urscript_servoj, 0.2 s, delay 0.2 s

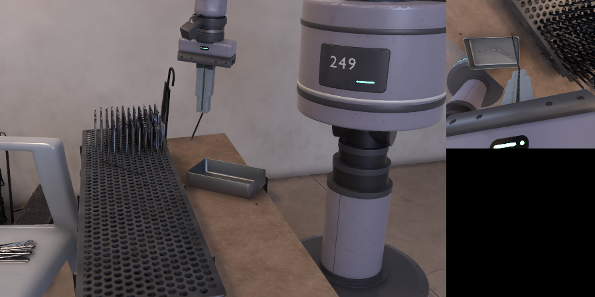R joints 38 50 119 -37 11 -23, 323 -264 166, -3 -10 -99, 28 -96 9, 2. Torso joints 141. Camera 1211 302 465, -81 -47 -35, -50 86 0
servoj([0.6695, 0.8762, 2.0776, -0.6535, 0.2001, -0.4096])
rq_move(250)
set_torso([0.141])

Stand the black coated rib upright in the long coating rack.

servoj([0.5325, 0.8585, 1.9863, -0.8255, 0.4697, -0.5225])
rq_move(255)
